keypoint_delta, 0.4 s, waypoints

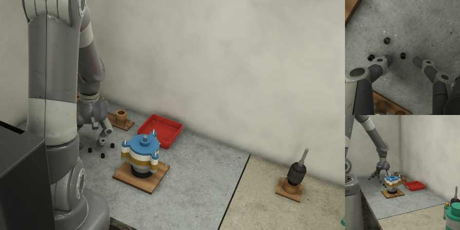R -187 809 936, 0 100 0, -95 0 -32, 42, tips 0 -33 179, 30 125 157, 0 32 181, -30 125 157. Camera 853, 7 58 81, 99 -11 0

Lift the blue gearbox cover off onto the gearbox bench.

R500500500604500535396500465t500440497i500500500m500559497r500500500
